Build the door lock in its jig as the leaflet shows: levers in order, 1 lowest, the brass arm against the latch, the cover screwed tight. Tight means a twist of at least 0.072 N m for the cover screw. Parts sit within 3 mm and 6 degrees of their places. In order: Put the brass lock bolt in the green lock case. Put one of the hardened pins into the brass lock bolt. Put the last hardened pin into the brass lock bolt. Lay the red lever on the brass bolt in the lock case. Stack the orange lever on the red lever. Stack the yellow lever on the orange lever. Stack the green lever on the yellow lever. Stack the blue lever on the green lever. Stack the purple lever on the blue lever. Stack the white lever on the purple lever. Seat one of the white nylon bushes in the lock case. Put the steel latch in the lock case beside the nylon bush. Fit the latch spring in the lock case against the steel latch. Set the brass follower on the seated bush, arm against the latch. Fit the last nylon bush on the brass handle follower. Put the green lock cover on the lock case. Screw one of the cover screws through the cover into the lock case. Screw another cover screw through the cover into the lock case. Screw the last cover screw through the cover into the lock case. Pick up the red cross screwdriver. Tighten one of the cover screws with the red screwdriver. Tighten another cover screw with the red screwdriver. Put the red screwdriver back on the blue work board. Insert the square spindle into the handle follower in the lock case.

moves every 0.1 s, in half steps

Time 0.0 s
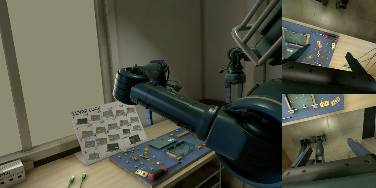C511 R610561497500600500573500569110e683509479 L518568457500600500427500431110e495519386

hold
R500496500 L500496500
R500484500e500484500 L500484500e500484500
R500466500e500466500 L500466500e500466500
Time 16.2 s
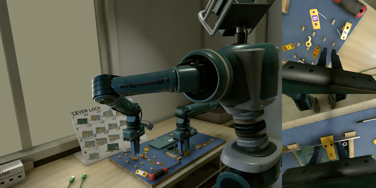C511 R549630505501600499424500435037e610573547 L487616481500600500444500417015e472525417

hold
hold
R500482500
R500456500
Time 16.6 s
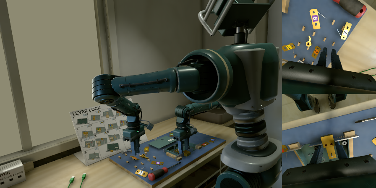C511 R549629505501600499424500435037e610572547 L487616481500600500444500417015e472525417

R500436500
R500430502
R501432513
R503440528500500500477
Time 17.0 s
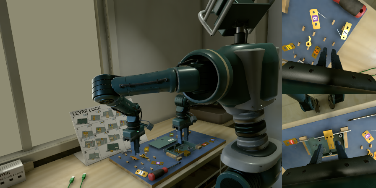C511 R549613507501600499424500435036e608568550 L487616481500600500444500417015e472525417

R508462558
R513486588
R517500605502502499500
R516502609
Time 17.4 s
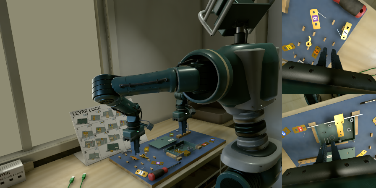C511 R552610525501600500424501435014e616563558 L487616481500600500444500417015e472525417

R516502609
R516502609
R517502612
R516502609
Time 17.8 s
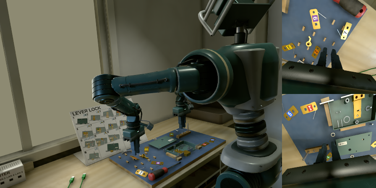C511 R555610548501600500424500435014e627557563 L487616481500600500444500417015e472525417

R516500609
R516500609
R518502610
R516502609
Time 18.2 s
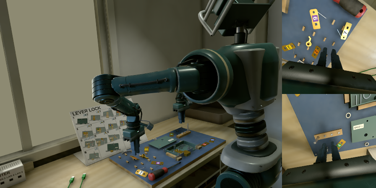C511 R559610571500600500424500435014e633553566 L487616481500600500444500417015e472525417

R516502609
R516502607
R515516597
R512538577
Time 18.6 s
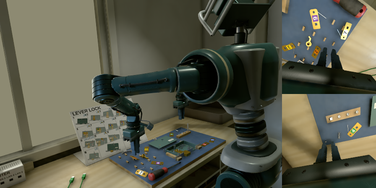C511 R562612593500600499424499436014e632550567 L487616481500600500444500417015e472525417

R509554548502498499500
R503558519
R500540502
R499518498
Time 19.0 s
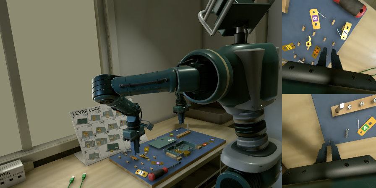C511 R563622597500600500424500435014e629553565 L487616481500600500444500417015e472525417

hold
hold
hold
hold
R500514500
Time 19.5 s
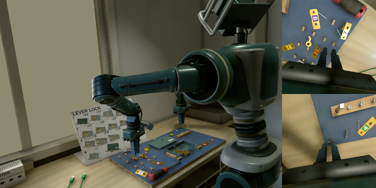C511 R563622597500600500424500435014e629553565 L487616481500600500444500417015e472525417

R500526498498502501500
R500530498
R500522500
R498512500
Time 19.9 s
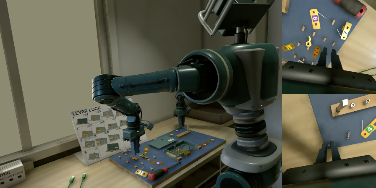C511 R563627597500600499423499436014e628555564 L487616481500600500444500417015e472525417

hold
hold
R500500500500500500485
hold
hold
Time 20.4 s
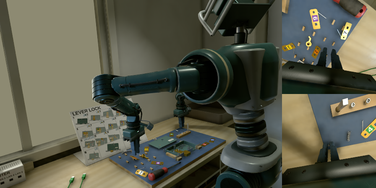C511 R563628597500600499423499436005e627555564 L487616481500600500444500417015e472525417

hold
hold
hold
R500474500
R500450494500496500500
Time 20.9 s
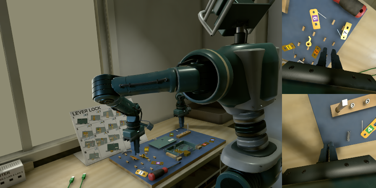C511 R563626597500600499424499436005e628555564 L487616481500600500444500417015e472525417

R497450472500480500500
R491466444500460500500
R487484414500440500500
R485496397500426500500
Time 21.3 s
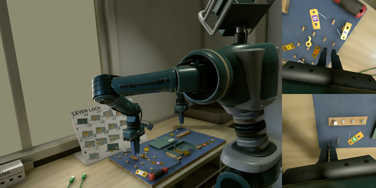C511 R561618586500600500444500417005e632552566 L487616481500600500444500417015e472525417

R483502388498420500500
R483502388498420500500
R483502388498420500500
R483502388498420500500
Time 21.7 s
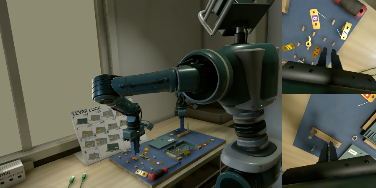C511 R557619562500600500500500400005e631554565 L487616481500600500444500417015e472525417

R483500388498420500500
R483500388500422500500
R483500386500420500500
R483502388498420500500
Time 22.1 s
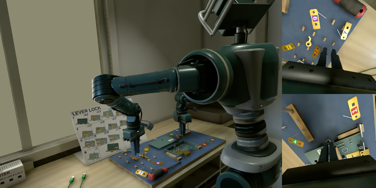C511 R554619539500600500556500417005e623555563 L487616481500600500444500417015e472525417

R483502388498420500500
R483500388500422500500
R483500388500422500500
R483502395500424500500
